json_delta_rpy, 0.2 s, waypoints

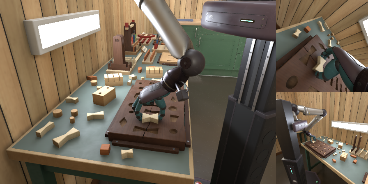R 315 -87 55, -11 -20 -97, 87 -49 0, 53, tips 15 12 124, 24 80 125, 6 80 125, -10 42 58, -21 41 53. Base. Camera 583 432 429, -36 -83 -43, -92 40 -1

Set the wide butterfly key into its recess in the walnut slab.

{"arm": {"position": {"x": 0.0, "y": 0.0, "z": -0.5}, "grip": 0.57, "thumb": {"thumb_x": 0.0, "thumb_y": -2.0, "thumb_z": 0.0}, "index": {"index_x": 0.0, "index_y": 2.0, "index_z": 0.0}, "middle": {"middle_x": 0.0, "middle_y": 2.0, "middle_z": 0.0}, "ring": {"ring_x": -0.1, "ring_y": 0.1, "ring_z": -0.2}, "little": {"little_x": 0.3, "little_y": 0.1, "little_z": 0.0}}}
